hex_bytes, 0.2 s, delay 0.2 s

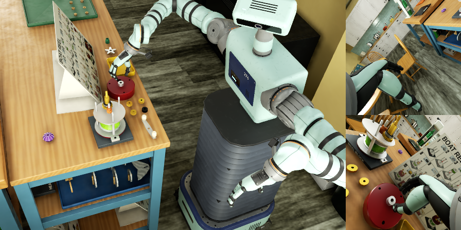R -135 1099 1248, 0 100 0, -88 0 -47, 34, tips 12 16 104, 20 63 105, 6 63 105. L 278 939 585, 0 100 0, 92 0 39, 81, tips 13 10 103, 18 -89 104, 3 -90 105. Base. Camera 1188, 6 73 68, 100 -8 0

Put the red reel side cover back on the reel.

8037FE8428027FE81C943800800800800800800800800800800800800800800800000800800800800800800800800800800800800
